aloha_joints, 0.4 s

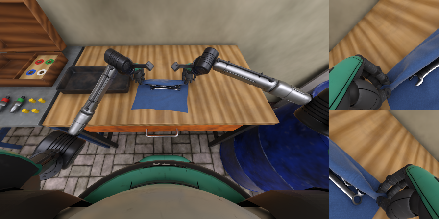R joints 63 44 -72 106 38 -70 56, 530 -115 842, -4 -1 -100, 99 12 -5, 0, tips 18 46 122, 25 56 126, 4 53 124, -12 49 122, -28 51 109. L joints 30 22 -28 107 18 -85 25, 528 126 844, -6 0 -100, -99 13 5, 0, tips 16 -44 123, 22 -56 125, 4 -54 124, -12 -51 122, -27 -53 109. Torso joints 250. Base. Head 0 54. Camera 121 0 1284, 48 0 -88, 0 -100 0
[0.524, 0.387, -0.481, 1.867, 0.317, -1.478, 0.443, 0.00, 0.016, -0.044, 0.123, 0.022, -0.056, 0.125, 0.004, -0.054, 0.124, -0.012, -0.051, 0.122, -0.027, -0.053, 0.109, 1.108, 0.771, -1.254, 1.854, 0.660, -1.223, 0.983, 0.00, 0.018, 0.046, 0.122, 0.025, 0.056, 0.126, 0.004, 0.053, 0.124, -0.012, 0.049, 0.122, -0.028, 0.051, 0.109, 0.250, 0.000, 0.000, 0.000, -0.001, 0.951]

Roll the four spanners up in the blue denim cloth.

[0.491, 0.393, -0.492, 1.881, 0.290, -1.464, 0.460, 0.00, 0.019, -0.071, 0.108, 0.020, -0.039, 0.118, 0.004, -0.048, 0.121, -0.012, -0.051, 0.122, -0.027, -0.053, 0.109, 1.078, 0.782, -1.262, 1.873, 0.632, -1.204, 1.006, 0.00, 0.019, 0.071, 0.108, 0.019, 0.038, 0.118, 0.004, 0.045, 0.121, -0.012, 0.049, 0.122, -0.028, 0.051, 0.109, 0.250, 0.000, 0.000, 0.000, -0.001, 0.950]
